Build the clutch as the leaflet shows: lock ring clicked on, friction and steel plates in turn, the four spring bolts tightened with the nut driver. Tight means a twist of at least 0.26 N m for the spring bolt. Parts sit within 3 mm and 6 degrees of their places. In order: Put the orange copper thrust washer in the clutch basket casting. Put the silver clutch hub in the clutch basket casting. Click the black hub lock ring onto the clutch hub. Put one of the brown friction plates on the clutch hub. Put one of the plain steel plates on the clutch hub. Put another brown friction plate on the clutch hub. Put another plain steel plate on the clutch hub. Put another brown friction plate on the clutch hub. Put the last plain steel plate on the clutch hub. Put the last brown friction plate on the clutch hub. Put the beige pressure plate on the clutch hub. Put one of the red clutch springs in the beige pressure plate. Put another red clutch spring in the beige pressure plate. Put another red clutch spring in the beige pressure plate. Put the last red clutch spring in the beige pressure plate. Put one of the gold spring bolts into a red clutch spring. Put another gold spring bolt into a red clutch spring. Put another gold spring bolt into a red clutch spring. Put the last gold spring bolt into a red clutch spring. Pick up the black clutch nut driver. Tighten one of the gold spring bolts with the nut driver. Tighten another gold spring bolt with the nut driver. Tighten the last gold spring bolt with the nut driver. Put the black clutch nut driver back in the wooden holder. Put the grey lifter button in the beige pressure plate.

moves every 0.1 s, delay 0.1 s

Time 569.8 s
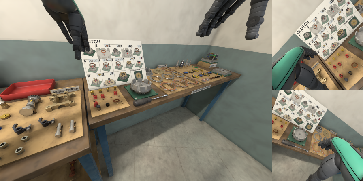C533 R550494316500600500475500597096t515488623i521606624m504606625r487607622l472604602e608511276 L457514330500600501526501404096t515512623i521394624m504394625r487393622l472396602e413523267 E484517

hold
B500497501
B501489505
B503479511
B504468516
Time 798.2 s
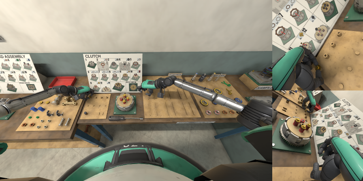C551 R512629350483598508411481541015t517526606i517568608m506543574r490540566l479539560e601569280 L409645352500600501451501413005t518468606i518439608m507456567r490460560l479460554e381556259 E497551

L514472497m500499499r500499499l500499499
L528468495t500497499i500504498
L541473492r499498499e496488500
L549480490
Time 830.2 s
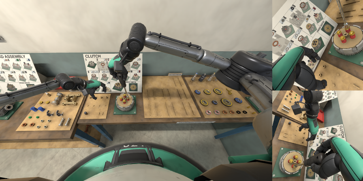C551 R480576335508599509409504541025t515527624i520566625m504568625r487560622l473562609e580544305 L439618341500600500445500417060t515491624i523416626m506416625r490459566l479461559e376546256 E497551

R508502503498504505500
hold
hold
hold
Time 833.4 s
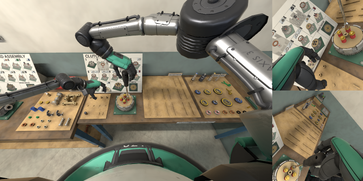C551 R484577337502600494600498503038t515520624i522572626m503574626r487571622l472573609e533515306 L439618341500600499445500417060t515491624i523416626m506416625r490459566l479461559e377546256 E497551

R500501500500475500500t500496500i499505500m501504500r500506500l500506500e513504505
R500500501500453501500
R500499500500442501500i500503500e533480502
R500499499501440501500
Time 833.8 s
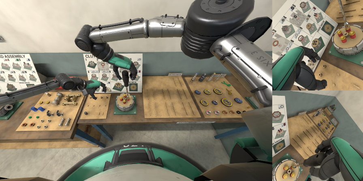C551 R484578338503600495593499537044t515518624i521576626m504576626r487577622l472579609e539515307 L439619341500600499445500417060t515491624i523416626m506416625r490459566l479461559e377546256 E497551

R500500498500440501500
R500501499499441501500
R500501499499441501500
R500501499499440502500e557503492
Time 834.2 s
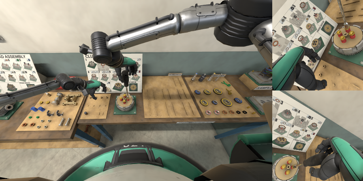C551 R484578338505600500520499598046t515517625i521577626m504577626r487578622l472579609e563508307 L439619341500600500445500417060t515491624i523416626m506416625r490459566l479461559e377546256 E497551

R500500498499441502500
R501500498499443502500e549510488
R501500499498449502500
R501500500498455502500
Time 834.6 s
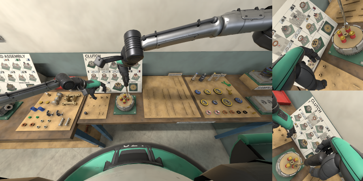C551 R484577337503600502447500585046t515517625i521577626m504577626r487578622l472579609e579510303 L439618341500600499445500417060t515491624i523416626m506416625r490459566l479461559e376546256 E497551

R500500501498458502500
R500500501499459501500
R500500501499460501500e501531505
R500500500498459501500e495546508 Le500500500
